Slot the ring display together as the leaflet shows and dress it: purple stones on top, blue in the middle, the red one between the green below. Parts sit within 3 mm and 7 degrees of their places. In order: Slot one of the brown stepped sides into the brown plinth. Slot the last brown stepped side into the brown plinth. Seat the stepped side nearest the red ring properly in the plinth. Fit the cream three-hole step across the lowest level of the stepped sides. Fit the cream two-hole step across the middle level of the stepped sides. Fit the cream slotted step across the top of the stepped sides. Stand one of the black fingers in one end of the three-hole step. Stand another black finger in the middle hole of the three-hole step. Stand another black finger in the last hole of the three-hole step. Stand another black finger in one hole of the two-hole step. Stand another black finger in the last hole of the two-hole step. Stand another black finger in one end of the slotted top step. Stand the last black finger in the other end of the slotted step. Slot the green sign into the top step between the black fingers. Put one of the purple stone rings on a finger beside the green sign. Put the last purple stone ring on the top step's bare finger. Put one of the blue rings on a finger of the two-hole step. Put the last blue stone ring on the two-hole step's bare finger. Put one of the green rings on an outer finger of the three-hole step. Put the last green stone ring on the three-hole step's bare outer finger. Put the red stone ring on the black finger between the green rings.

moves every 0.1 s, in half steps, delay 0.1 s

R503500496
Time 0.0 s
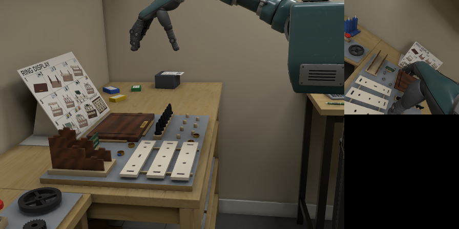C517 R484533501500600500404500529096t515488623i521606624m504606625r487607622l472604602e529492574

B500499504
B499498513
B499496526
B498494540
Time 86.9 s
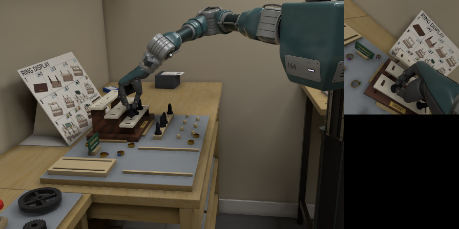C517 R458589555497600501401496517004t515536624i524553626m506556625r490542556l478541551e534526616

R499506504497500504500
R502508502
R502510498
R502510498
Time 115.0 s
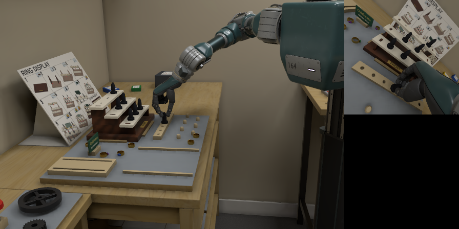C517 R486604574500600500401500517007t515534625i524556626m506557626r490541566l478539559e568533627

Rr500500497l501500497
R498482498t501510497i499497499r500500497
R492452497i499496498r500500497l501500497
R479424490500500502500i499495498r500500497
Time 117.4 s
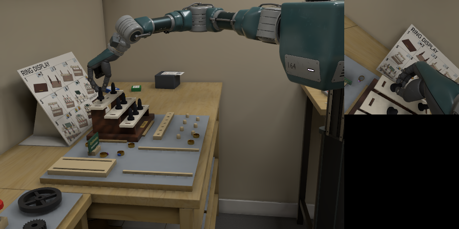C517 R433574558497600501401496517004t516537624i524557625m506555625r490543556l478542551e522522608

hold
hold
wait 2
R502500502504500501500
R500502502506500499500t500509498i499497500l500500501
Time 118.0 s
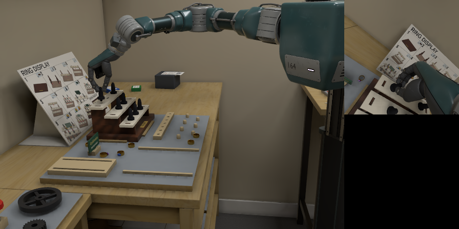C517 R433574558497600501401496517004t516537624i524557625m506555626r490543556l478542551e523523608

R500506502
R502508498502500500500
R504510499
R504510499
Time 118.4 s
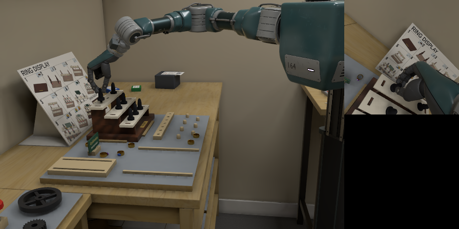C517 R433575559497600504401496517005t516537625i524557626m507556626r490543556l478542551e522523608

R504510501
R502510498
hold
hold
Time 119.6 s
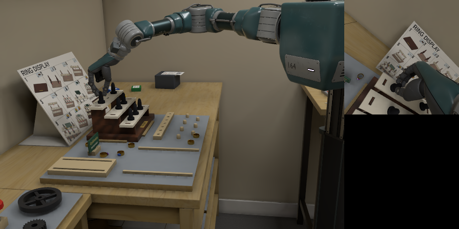C517 R433578559497600504401496517007t516536625i524558626m506557626r490543556l478542551e522523608

Rt500497500i500503500m500503500
Rt500493499i500508499m500509499r500498503l501498502
Rt499493499r500499503l500499503
Ri500504500r500498506l500498505
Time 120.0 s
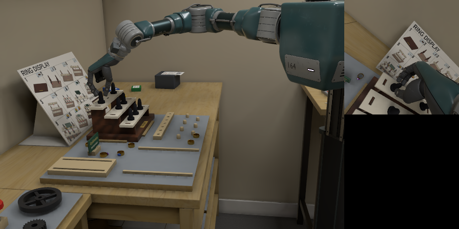C517 R433578559497600504401496517018t516531625i524564625m506563625r490542557l478541553e522523608

Rr500499504l500499503
R502482498
R502458498r500500502l501500502
R501452480
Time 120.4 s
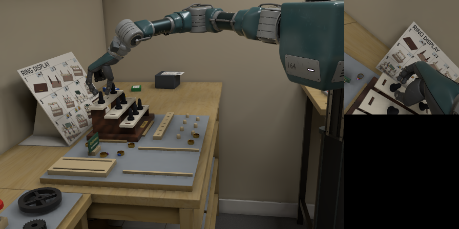C517 R433576559497600504401496517024t515527624i524567625m506567625r490541562l478540556e522523608

R502474450r500500502
R501506421498500498500r500500502l500500502
R500530407e451494451
R500542405498498500500r500500502e452492447
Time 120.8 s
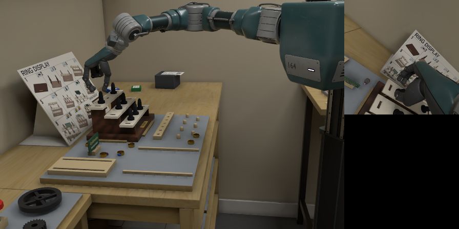C517 R433573548497600503401497517024t515527624i524567625m506567625r490541565l479539559e518521604

R504550407498498500500r500499501e454500446
R505558414
R504568419498500500500
R502576429496498499500
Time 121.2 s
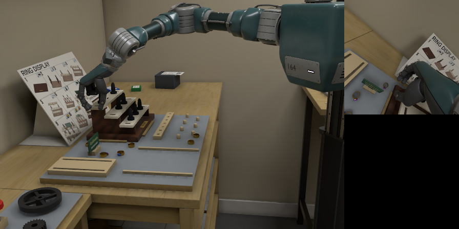C517 R432584530498600503401498516024t515527624i524567625m506567625r490540566l478540560e508521593

R501582443
R503578460
R504566478498500500500
R504542490
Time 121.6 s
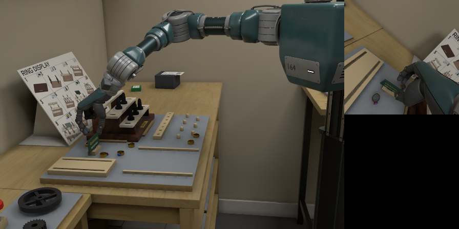C517 R432600519499600501401498515024t515527624i524567625m506567625r490540566l478540560e501527583

R502518498
hold
hold
Rt500502500i500497500m500497500
Rt500504500i500495500m500495500
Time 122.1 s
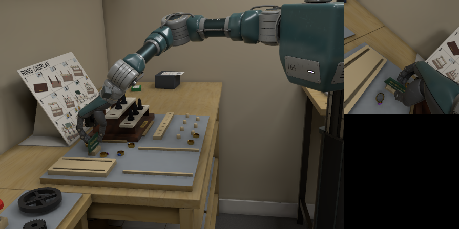C517 R432604519499600500401499515024t515527624i524566626m506567625r490540566l478540560e501530581

Rt500504500i500494500
Rt500504500i500494500m500495500
Rt500504500i500494500m500495500
Rt500504500i500494500m500495500
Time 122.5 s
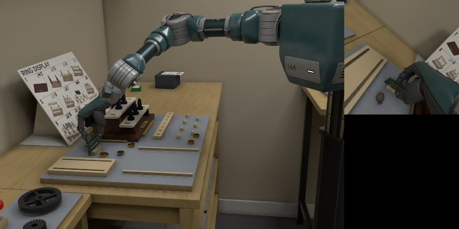C517 R432604519499600500401499515013t515532624i524559626m506560625r490540566l478540560e501530581

Rt500504500i500494500m500495500
Rt500504500i500494500m500495500
Rt500504500m500495500
Rt500501500i499497499m500499500
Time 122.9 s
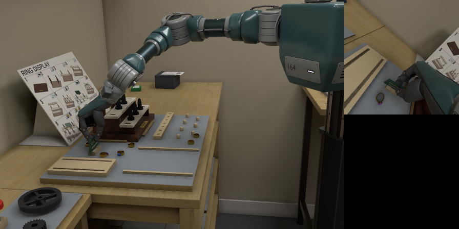C517 R432604519499600500401499515002t515536624i524553626m506554625r490540566l478540560e501529581

Rt501505498i498496498m500498498r500500499l501500499
Rt501511496i498494497m500496497r500500497l500500497
R504494499t501514495i498493497m500495497l501500497
R504466501r500500497
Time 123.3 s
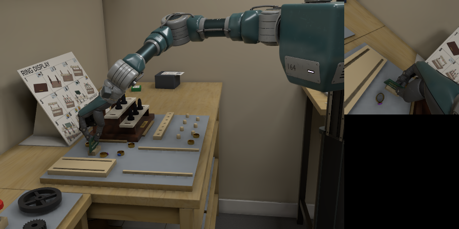C517 R432604519499600500401499515000t515537624i524552626m506553624r490540564l479540558e501530581

R503434505i498492497r500500497l501501498
R503408517m499495498l500500498
R503398529r500500497l500500498
R505396543500500502500t502513496r500500497l500500498
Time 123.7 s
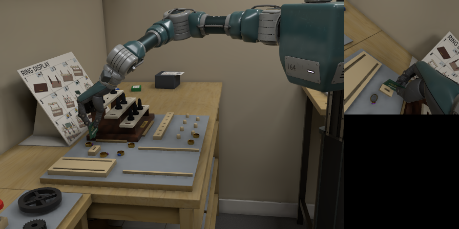C517 R432590521499600500401499515000t515538624i523551625m506553625r490540561l479540555e502526584

R505404556e533466546
R506414570r500501498l500501498
R506426582502498500500
R507438592
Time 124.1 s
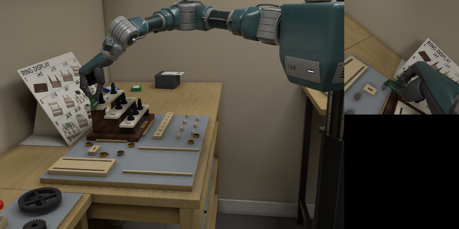C517 R433572533498600500401498515000t515538624i524551626m506553625r491540558l479541552e509519594

R506448598m500494497r499501499l500501499
R507462603
R509472605
R508486607m499494497r500501499
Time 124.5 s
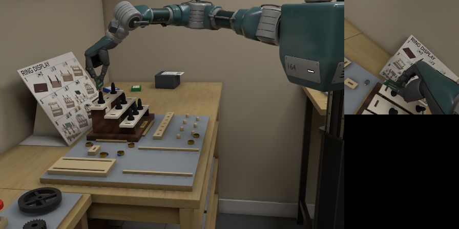C517 R434563554498600500401498514000t515538624i524551626m507553625r490541557l478542551e520520605

R509498605
R506522584
R505544556
R504560525
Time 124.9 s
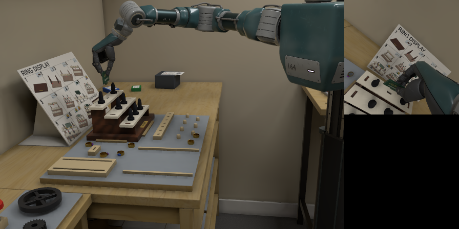C517 R435565573498600500401498514000t515538624i524551626m506553625r490542556l478542551e530523614

R503560507
R504538499500500502500
hold
hold
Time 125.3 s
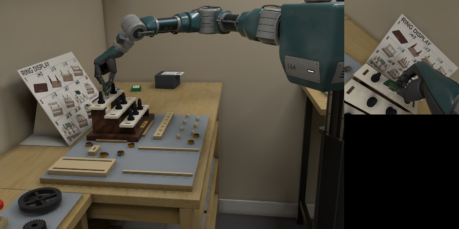C517 R435575575497600500401497514000t515538624i524551626m506553625r490542556l478542551e532526615

hold
Ri499493498r500501500
R500500498500504500500
R500502498500510500500
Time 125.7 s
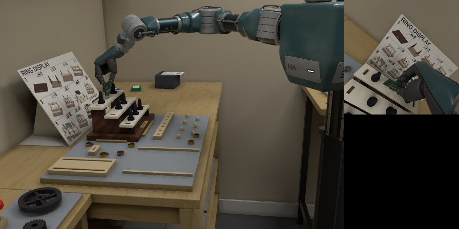C517 R435574575497600500401497514000t515538624i524552626m506553625r490542556l478542551e533526615

R500502498502514500500
R500502498502516500500
R500504498502512500500
R502508498500506500500e495494495
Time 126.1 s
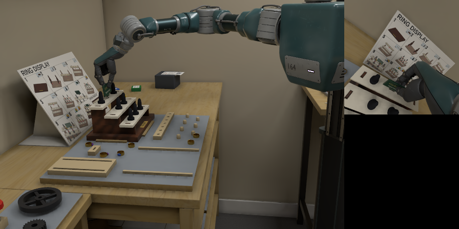C517 R435575575497600501403497524000t515538624i525551626m506553625r490543556l478542551e531525614

R502510498
R502508498
R504510499
R504510499
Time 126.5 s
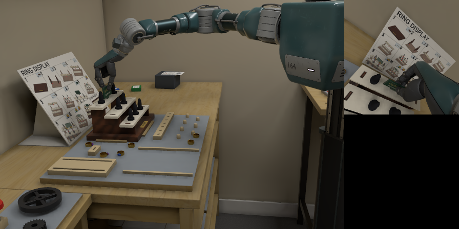C517 R435578575497600501403497525000t515538624i525551626m506553625r490543556l478542551e530525614

hold
R504502499
hold
R502500498
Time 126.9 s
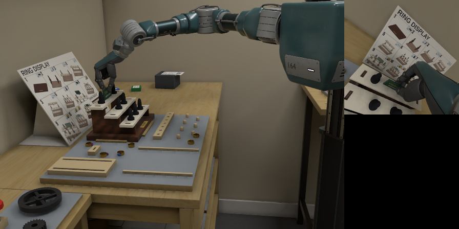C517 R435579575497600501403497525000t515538624i525551626m506553625r490543556l478542551e530525614

hold
Rt502510497i498495498m499495498
Rt501503499i499498499m500498499
Rt500499500i500501500m500501500
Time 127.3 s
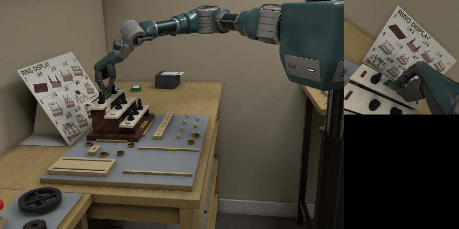C517 R435579575497600501403497525000t515538624i524551626m506553625r490543556l478542551e530525614

Rt500499500i500501500m500502500
Rt500499500i500502500m500502500
Rt500498500i500503500m500503500
Rt500494500i500507500m500506500r500499501l500499501
Rt500489500i500515500m500511500r500498504l500500503
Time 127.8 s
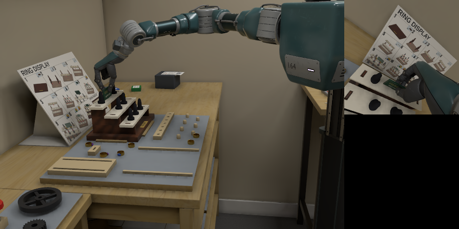C517 R435579575497600501403497525004t515535624i524554626m506556625r490543556l478542551e530525614

Rt500490500i499514500m500511500r500499503l500498505
Rt500495500r500499507l500499503
Ri500503499l501498504
hold
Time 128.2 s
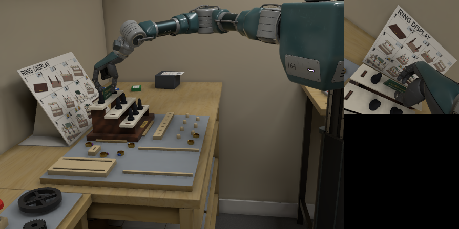C517 R435579575497600501403497525028t515525624i524569626m506568625r490541561l478540556e530525614

R502492498r500500502l501499503
R504474499
R504454499r500500501
R504440499
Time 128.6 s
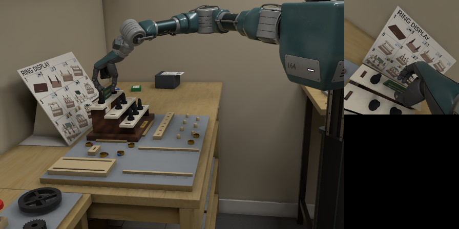C517 R435577575497600501403497525029t515525624i524569625m506569625r490540565l479539559e530525614

R502440498
R502462498
R502484498
hold
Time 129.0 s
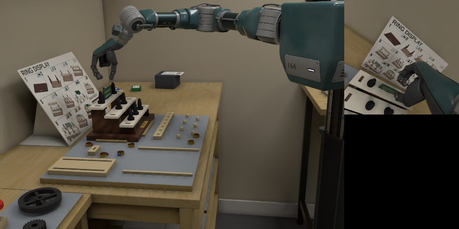C517 R435567575497600501403497525029t515525624i524569625m506569625r490540566l479539559e530524614

hold
Rt500499500i499502501
Rt500491502i498511503m499493496
Rt500478502i496523502m499479478
Rt500470500i494527499m500477462
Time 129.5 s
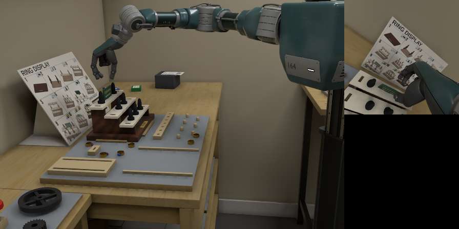C517 R435567575497600501403497525036t515520626i523577627m506564622r490540566l479539559e530524614

Rt501473497i497524496m499486462
Rm501495474
Rt500493498i496506498m501500488
Rm501500494
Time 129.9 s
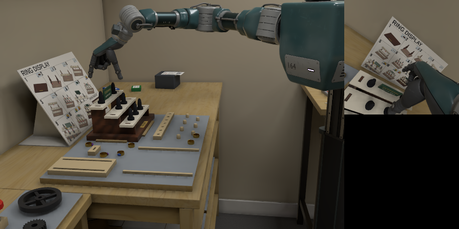C517 R435567575497600501403497525070t515490624i519605624m506544578r490540566l479539559e530524614

hold
hold
R501494484502506500500t500505501i500495501
R497490467504512499500t500511501i500489501
R493496446507518497500t500512501i500488501
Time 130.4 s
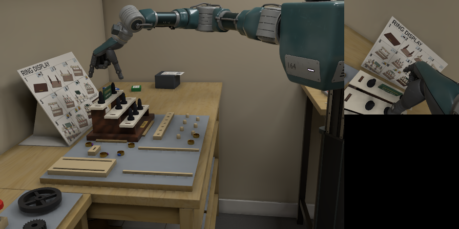C517 R435567575497600501404497527069t515489623i515604624m507544574r490540566l479539559e530523613

R491506434509524495500t500512500i500487500e440476449
R490516425511526496500t500512500i500486500
R488518425511528496500t500512500i500487500
R490526427509528495500t500513500i500487500
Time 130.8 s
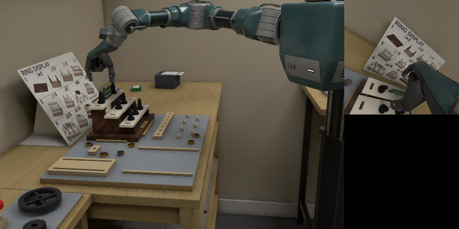C517 R432567562501600507409498541044t515505624i515586625m507544574r490540566l479539559e518519604

R490530429509528493500t500511500i500488500
R491536432509528493500t500509500i500495500
R491540434507528493500t500508500i500496500
R492544438507528493500t500500499i500497500
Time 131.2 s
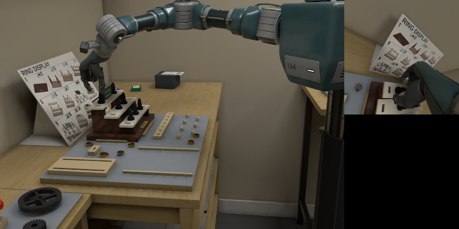C517 R430574548507599512418499558023t515519625i515572625m507544574r490540566l479539559e505518588

R492548442507528493500t501504499i501491499m500500498r500500498l500501499
R493554448507526493500t500499500i500501500m499500500r499500500l500500501
R493560456507526493500t500505499i500497499l500501500
R497562469507526493500t500500501i500502501r500500501l500500501
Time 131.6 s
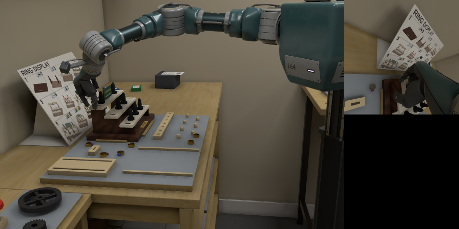C517 R427584537515598515431500573017t515523624i516567625m506544573r490540565l479539559e496521570

R499562482505522493500t500502500i500498500
R501560492503514494500t500507499i500493499m500500498r500500498l500500498
R503560496500506498500t500501500i499501500m500500501r500500501l501500500
R504552499m500500501r500500501
